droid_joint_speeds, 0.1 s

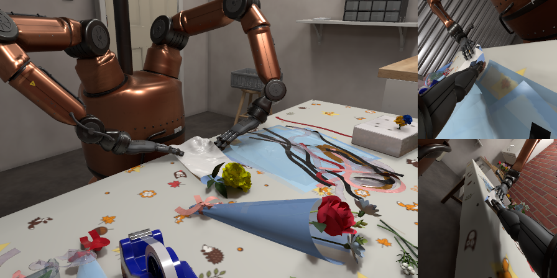R joints 70 60 32 124 -127 -14 10, 346 -179 723, 16 30 -94, 45 83 34, 22, tips 47 87 62, 22 119 84, 4 126 89, -15 121 82. L joints -1 65 -10 89 39 49 -143, 451 58 732, -2 -9 -100, 31 95 -9, 25, tips 46 -87 62, 22 -120 82, 4 -129 85, -15 -121 82. Torso joints 71. Camera 1054 -745 1148, -62 70 -35, 74 67 1

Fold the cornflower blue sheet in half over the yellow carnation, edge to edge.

[-0.56, -0.69, -0.42, 0.10, -0.05, -0.29, 0.46, 0.71, 0.000, 0.000, 0.000, 0.000, 0.000, 0.000, 0.000, 0.014, -0.014, 0.000, 0.000, 0.000, 0.00, 0.00, 0.00, -0.01, 0.00, 0.00, 0.00, 0.71, 0.000, 0.000, 0.000, 0.000, 0.000, 0.000, 0.000, 0.000, 0.000, 0.000, 0.000, 0.000, 0.000]
